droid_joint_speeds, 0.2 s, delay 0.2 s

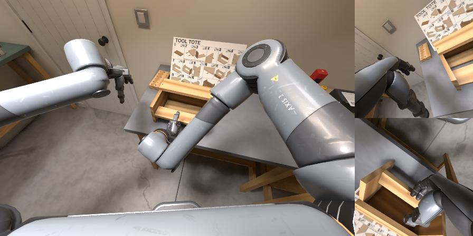R joints 95 21 -118 120 42 -95 -27, 479 -20 132, 93 -36 0, 0 0 -100, 47, tips 17 14 124, 26 77 125, 6 77 125, -15 78 121. L joints 52 78 -52 130 53 -72 65, 558 189 245, 0 2 -100, -100 6 0, 96, tips 16 11 122, 29 -104 124, 6 -104 124, -18 -105 121. Torso joints 755. Base. Head -3 53. Camera 124 -3 621, 60 -3 -80, -5 -100 0

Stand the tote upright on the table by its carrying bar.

[-0.18, -0.05, -0.03, -0.14, -0.13, 0.00, -0.02, 0.58, 0.000, -0.002, 0.001, -0.002, -0.003, 0.001, 0.000, 0.005, 0.000, 0.000, 0.000, 0.000, 0.01, -0.01, 0.00, 0.00, 0.01, -0.01, 0.00, 0.00, 0.000, 0.000, 0.000, 0.000, 0.000, 0.000, 0.000, 0.000, 0.000, 0.000, 0.000, 0.000, -0.004, 0.000, 0.000, 0.00, 0.00, 0.00]
